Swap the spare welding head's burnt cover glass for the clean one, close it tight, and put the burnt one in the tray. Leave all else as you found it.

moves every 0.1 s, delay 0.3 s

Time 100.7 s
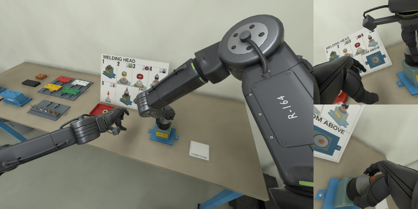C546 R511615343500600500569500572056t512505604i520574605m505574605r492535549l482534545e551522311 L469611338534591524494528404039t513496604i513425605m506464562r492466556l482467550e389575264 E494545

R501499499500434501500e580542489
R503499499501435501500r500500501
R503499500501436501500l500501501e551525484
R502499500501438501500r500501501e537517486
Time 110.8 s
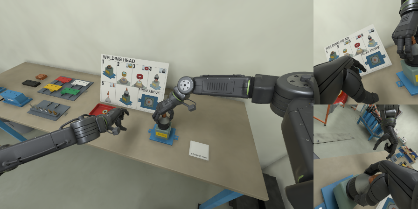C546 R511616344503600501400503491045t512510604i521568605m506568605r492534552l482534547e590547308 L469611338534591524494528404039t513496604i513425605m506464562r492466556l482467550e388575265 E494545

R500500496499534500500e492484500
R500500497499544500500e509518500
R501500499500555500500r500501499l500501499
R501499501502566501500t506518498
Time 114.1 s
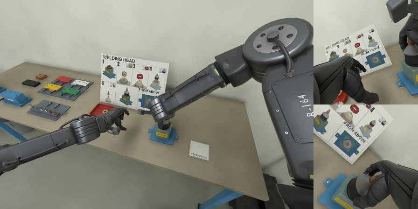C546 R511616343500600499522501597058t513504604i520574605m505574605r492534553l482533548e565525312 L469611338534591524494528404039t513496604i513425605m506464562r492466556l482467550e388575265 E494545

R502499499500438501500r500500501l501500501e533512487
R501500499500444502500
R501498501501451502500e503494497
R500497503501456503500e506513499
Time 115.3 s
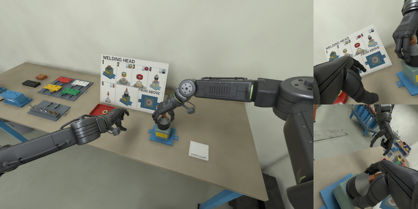C546 R511617343502600500401502484058t513504604i520574605m505574605r492534555l482533550e590552308 L469612338534591524494528404039t513496604i513425605m506464562r492466556l482467550e388575264 E494545

hold
hold
hold
hold
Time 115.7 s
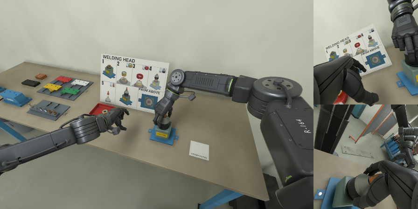C546 R511616343499600500429499429058t513504604i520574605m505574605r492534555l482533550e578554313 L469611338534591524494528404039t513496604i513425605m506464562r492466556l482467550e388575264 E494545

R500500499500501499500t500504500i500496500m500497500
R500500499500503499500t500505500i500495500m500495500
R501499499500504500500t500505500i500495500
R501499499500505500500t500505500i500495500m500495500
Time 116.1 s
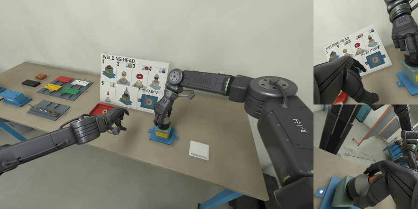C546 R511616343499600500432499426058t513504604i520574605m505574605r492534555l482533550e577554313 L469611338534591524494528404039t513496604i513425605m506464562r492466556l482467550e388575265 E494545

R501499498500505500500t500499500i500495500m500495500
R501500498500505500500t500499500i499500500m500495500
R501500499500507500500t501507500i499498500m500498499l500500499
R501500500501512500500t502516499i499495500m500496499r500500498l500500498e509497497
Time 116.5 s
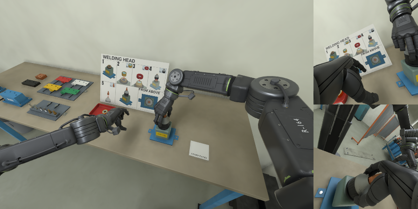C546 R511616343500600500430500429049t512508604i520570605m505569605r492534555l482533550e578554313 L469611338534591524494528404039t513496604i513425605m506464562r492466556l482467550e388575264 E494545

R501500500501530500500t502521497i500491499m500493498
R501499499501550500500m500492498r500500497l501500498e535484487
R501499498500565500500i499489499m500490498l501500498
R501499498500570501500r500500498e529462485
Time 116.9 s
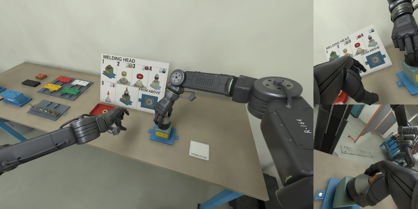C546 R511616343500600500424500435047t512509605i520569605m505568605r492534555l482533549e580554312 L469611338534591524494528404039t513496604i513425605m506464562r492466556l482467550e388575265 E494545

R500499498500562502500r500500498l500500498
R500499498500551502500r500500498l500500498
R500499498500541502500e485453499
R500499497500537501500t502519497i499490499m500491498r500500498l500500498e488472500
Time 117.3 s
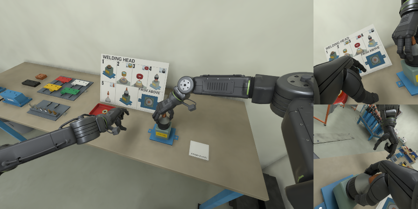C546 R511616344502600500400502491045t512511604i520569605m505568605r492534552l483533547e590547308 L469611338534591524494528404039t513496604i513425605m506464562r492466556l482467550e388575265 E494545

R499500496499543500500e505509499
R500500497500552500500e513535500
R500499499501563500500t505519497r499501498l500501499
R501498500502570501500t508518498m500489498e484531512
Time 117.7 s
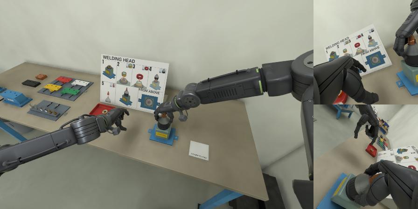C546 R512616343501600500409501543045t512510604i520568605m505567605r492534550l483533545e589532307 L469611338534591524494528404039t513496604i513425605m506464562r492466556l482467550e388575265 E494545

R500499500502574501500e465514518
R499499499501575500500e442492522
R499499499501575499500e425474521
R499499499501574498500e416462515
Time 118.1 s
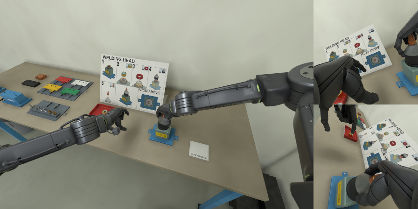C546 R511616343501600498452502588045t511511604i520569605m505568605r492535548l482533543e590542307 L469611338534591524494528404039t513496604i513425605m506464562r492466556l482467550e388575264 E494545

R499499499501574498500e412460506
R500499499500574498500e414465498
R499498499500561498500e432476494
R499498499500539499500
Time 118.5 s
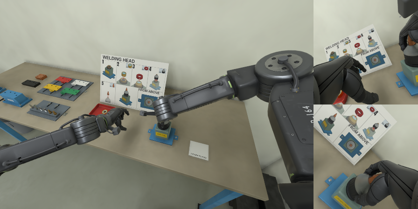C546 R511617343498600499532502595045t512510604i520568605m505567605r491535548l482534543e571537314 L469611338534591524494528404039t513496604i513425605m506464562r492466556l482467550e388575265 E494545

Rt504520497m500492499r500501499l500501500
hold
hold
hold
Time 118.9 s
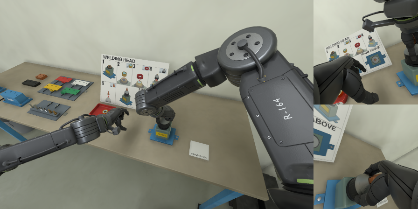C546 R512616344500600500586500552045t511510604i520568605m505568605r491535548l482534543e549527313 L469611338534591524494528404039t513496604i513425605m506464562r492466556l482467550e389575265 E494545

R499499499500498500500t504514498i499493499m500493498e496497499
R500499499500496500500t501504500i500498500m500498500e495494498
R500499499499495500500t500499500i500501500m500501500e495495498
R500499499499494500500t500499500i500501500m500501500
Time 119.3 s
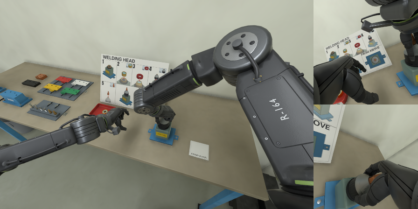C546 R511616343500600500588500547045t511510604i520568605m505568606r491536547l482535543e548527313 L469611338534591524494528404039t513496604i513425605m506464562r492466556l482467550e388575265 E494545

R499499498499492500500t500498500i500502500m500502500
R500499498500487500500t500498500i500502500m500502500
R501499498500472500500t500495500i500505500m500505500r500500501l500500501
R501500499500454500500t501497500i500504500m501505500r500499503e530495500
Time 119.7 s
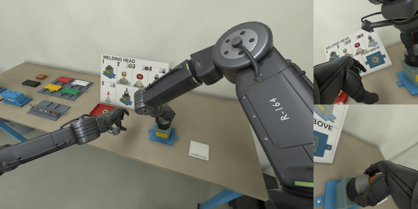C546 R511616343500600500586500552049t511508604i520570605m504569606r491536547l482535543e547525312 L469611338534591524494528404039t513496604i513425605m506464562r492466556l482467550e388575265 E494545

R501500499500441500500i500502500m501503500l500499504e544500501
R501500498500436500500m501500500r500499505l500499503e560509501
R501499498500434500500t501500500e575523499
R501499498500434501500r500500503l501499503e583538495
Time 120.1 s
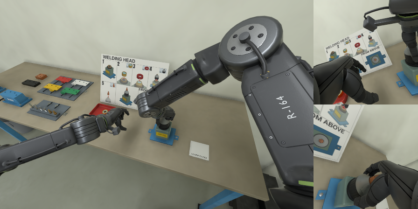C546 R511616343500600500569500572057t511505605i520574606m505574606r491535548l482535544e551523311 L469611338534591524494528404039t513496604i513425605m506464562r492466556l482467550e389575265 E494545

R502499499500434501500r500500502e580539489
R503499499501434501500r500500502e568531484
R503499499501434501500l500500501e553525483
R502499499500434501500r500500501l500500501e533512487
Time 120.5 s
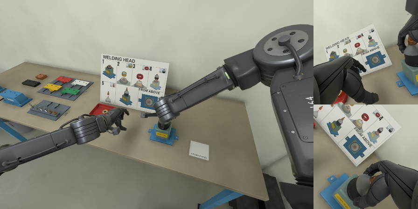C546 R511616343501600499503501600057t512505604i520574606m505574606r492534553l482533547e571528312 L469611338534591524494528404039t513496604i513425605m506464562r492466556l482467550e388575265 E494545

R501499500500441502500
R500498502501449503500e506501497
R499497503501456503500e508522499
R499498502501453502500e513553499
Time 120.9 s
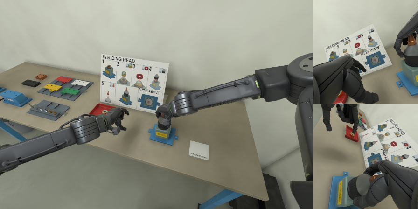C546 R511617342503600498434503575057t513505604i520574606m505574606r492534555l482533549e590536307 L469611338534591524494528404039t513496604i513425605m506464562r492466556l482467550e388575265 E494545

R501499500500446502500
R502499499500454502500
R501498498500470503500
hold
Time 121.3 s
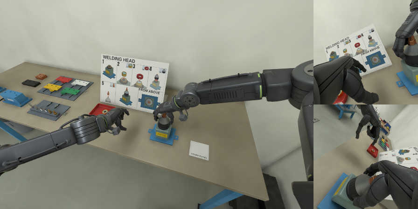C546 R511616343502600500405502530057t513505604i520574606m505574606r492534555l482533550e593541306 L469611338534591524494528404039t513496604i513425605m506464562r492466556l482467550e388575265 E494545

R499499498
hold
hold
R501500499500502500500t500504500i500496500m500496500
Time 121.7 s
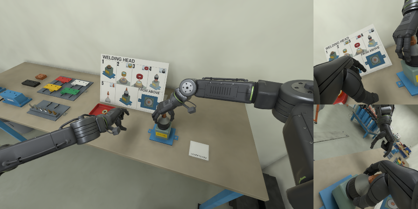C546 R511616343500600500401500489057t513505604i520574606m505574606r492534555l482533550e593552306 L469611338534591524494528404039t513496604i513425605m506464562r492466556l482467550e388575264 E494545

R501500499500503499500t500505500m500495500
R500499499500505499500t500505500i500496500m500495500
R500499499500505500500t500504500i500496500m500495500
R500499499500505500500t500499500i500495500m500494500
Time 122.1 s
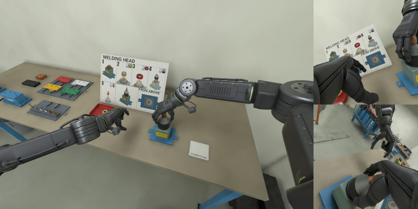C546 R511616343500600500401500489054t513506605i520572606m505572606r492534555l482533550e592553307 L469611338534591524494528404039t513496604i513425605m506464562r492466556l482467550e388575265 E494545

R500499499500505500500m500499500
R501500499500507500500t501507500m500496499
R501500499500511500500t502524497i499491499m499490497r500500498l500501498e503491499
R501500499500524500500t504537490i498484497m499483494l501500498
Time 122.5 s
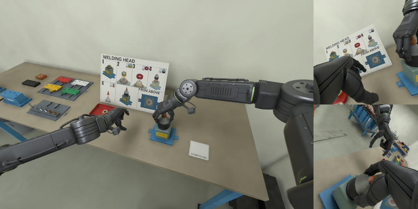C546 R511616343500600500400500495048t512507605i520568606m506568606r492534555l482533550e593552306 L469611338534591524494528404039t513496604i513425605m506464562r492466556l482467550e388575265 E494545

R501500499500537499500t504539488i498481496m499481494r500500498l501500498
R500500498500547500500t504539487i498479495m500479493r500500498l501500498e501474498
R500499498500550500500r500500498e505492497
R500500498500552501500r500500498l500500498
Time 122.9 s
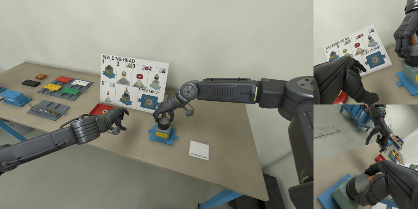C546 R511616343501600500401501512044t512511604i520568605m505567605r492534553l482533548e594549306 L469611338534591524494528404039t513496604i513425605m506464562r492466556l482467550e388575265 E494545

R500499499501557501500r500500498l500500498
R500499499501562501500
R500499499502566501500t507539487r500500498l500500498e475518514
R500499499501567500500e461503520
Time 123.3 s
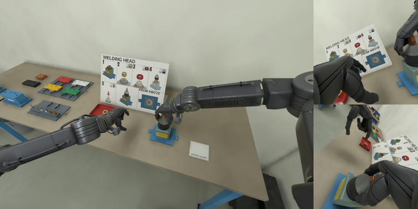C546 R512617343501600499422502562044t510511604i521567605m506567605r492534551l482533546e596545305 L469612338534591524494528404039t513496604i513425605m506464562r492466556l482467550e388575264 E494545

R499499498501567500500r500501498l500501499e444480524
R499499498500566499500e430461523
R499499498501566499500e419447517
R500499499501563498500e418446508
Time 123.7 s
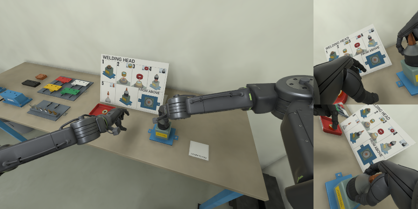C546 R511617343499600499482501598044t512511605i521567605m506567605r492534549l482533544e590550308 L469611338534591524494528404039t513496604i513425605m506464562r492466556l482467550e388575265 E494545

R501498499501547498500t512538487r500501499l500501499e438462502
hold
R503498498500512499500t517538487m497476493
hold
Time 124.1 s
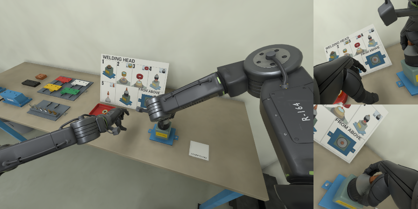C546 R511616343499600500550501586043t504512604i522566605m507569605r492535548l482534544e568536314 L469611338534591524494528404039t513496604i513425605m506464562r492466556l482467550e388575264 E494545

hold
Rt517539486i495482496
R503499497499508499500e491498500
R503499497499518499500e480494499
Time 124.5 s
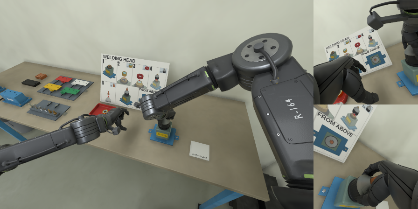C546 R511616343499600501562500578043t506512604i522565605m507569605r492536547l482535543e559530313 L469611338534591524494528404039t513496604i513425605m506464562r492466556l482467550e389575264 E494545

R503499497499523499500t516539486e476492498
hold
Rt518540485i495480495
Rt509538486
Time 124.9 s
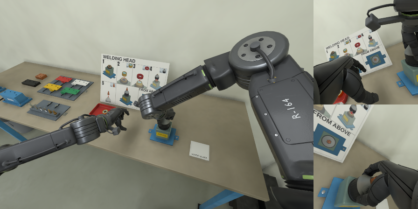C546 R511616343500600500569500573044t508511604i522566605m506569606r492536547l482535543e557530313 L469611338534591524494528404039t513496604i513425605m506464562r492466556l482467550e389575264 E494545

Rt499533488
Rt490524492m500477492
R503499492499504500500
R503499492499513500500t487524492e489499499
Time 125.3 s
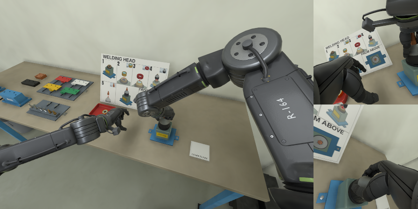C546 R511616344500600501576500565029t530523602i520563605m505567606r492536547l482535543e553528312 L469611337534591524494527404039t513496604i513425605m506464562r492466556l482467550e389575263 E494545

R503499492499521500500t489526490i498485496m499480493e481497498
R503499492499519500500e481495497
hold
R503499492498506499500
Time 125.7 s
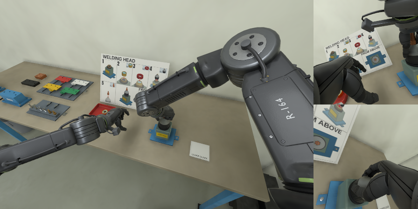C546 R511616344499600501580500560031t528521603i520562605m506567606r492536547l482535543e552528312 L469611337534591524494528404039t513496604i513425605m506464562r492466556l482467550e389575263 E494545

hold
hold
hold
R502499491498499499500t495514496i498493498m499489497
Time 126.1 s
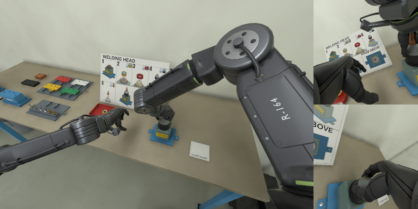C546 R511616344499600502587500549030t527521603i521561605m506567606r492536548l482535543e548526311 L469611337534591524494528404039t513496604i513425605m506464562r492466556l482467550e389575263 E494545

R503500491498497499500t499500500i500499500m500499500e496498499
R503500491498496499500t500499500i500501500m500501500
R502499492498495499500t499498500i500501500m500501500
R501499494499493500500i499501500m500501500
R501500496499487500500t496499501i499500500m500501500
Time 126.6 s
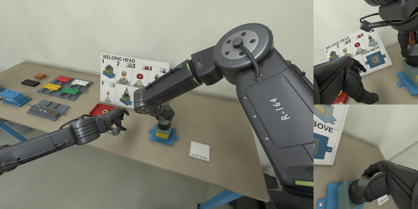C546 R511616344499600501587500550032t529521603i522562605m506568606r492536548l482535543e548525311 L469611337534591524494528404039t513496604i513425605m506464562r492466556l482467550e389575263 E494545

R501500497499471500500t493489501i498505500m499507499r500499502l500499503
R501500497499452500500t486485502i498509500m499510499r500498505e532496500
R501500497499438500500t484484501i497510500m499507500l500499505e549500501
R501500497499431500500t487494500i499503500m499501500e568514501
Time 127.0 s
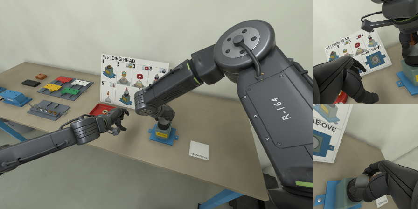C546 R511616343500600501583500557040t531517603i522567605m507571606r492536547l482535543e547524311 L469611338534591524494528404039t513496604i513425605m506464562r492466556l482467550e388575264 E494545

R501500498499429500500t494500500m500496500r500500502e582528498
R501500498500428501500t498503500r500500502l500500501e589541492
R501499499501429501500m500497500l500500501e582540486
R502498500502432501500r500500502e565530483
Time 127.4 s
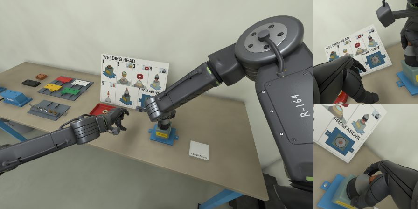C546 R511616343500600499537500593064t515501604i519577605m505579605r492534552l482534547e560524312 L469611338534591524494528404039t513496604i513425605m506464562r492466556l482467550e389575265 E494545

R502498500502451501500t500501500l501499502
R501498501502472502500
hold
hold
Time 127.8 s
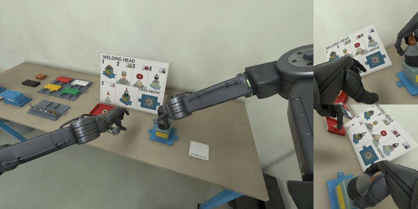C546 R511616343501600498459502591058t513504604i520575605m505575605r492534554l482534549e585535309 L469611338534591524494528404039t513496604i513425605m506464562r492466556l482467550e388575264 E494545

hold
hold
R501499498500502500500t500506500i500495500m500495500
R501500498500503500500
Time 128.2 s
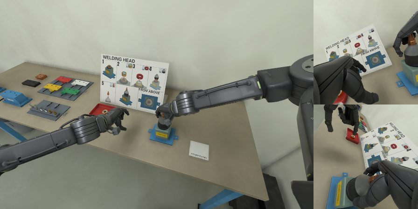C546 R511616343500600500438500579058t513504604i520575605m505574605r492534555l482533550e590536307 L469611338534591524494528404039t513496604i513425605m506464562r492466556l482467550e388575265 E494545

R500500499500504500500i500495500m500495500
R500500499500504500500t499500500i500495500m500495500
R500499499500505500500i500495500m500495500
R500499499500505500500t500502500i500499500m500499500
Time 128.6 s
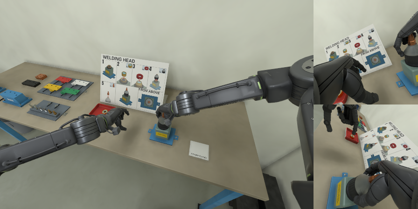C546 R511616343500600500440500580050t513508604i520570605m505570605r492534555l482533550e590537307 L469611338534591524494528404039t513496604i513425605m506464562r492466556l482467550e388575265 E494545

R501499498500507500500t502517498i499494499m500494498r500500499l500500499
R501499498500511500500t503532493i499487498m500487496r500500497l500500498
R501500499500521500500t505540488i498481497m499482495
R500499499500531500500m499481494l501500498
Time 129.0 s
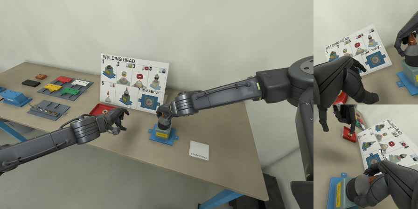C546 R511616343500600500444500583048t512507604i520568605m505568606r492534555l482533550e590537307 L469611338534591524494528404039t513496604i513425605m506464562r492466556l482467550e388575264 E494545

R500499500500538500500t507539488i497479496m499479494r500500498l501500498
R501499500500540500500t511539487r500500498e476507511
R501499499500530499500t515539487r500500498l500500498
R501499498t519540487r500500498l500500498
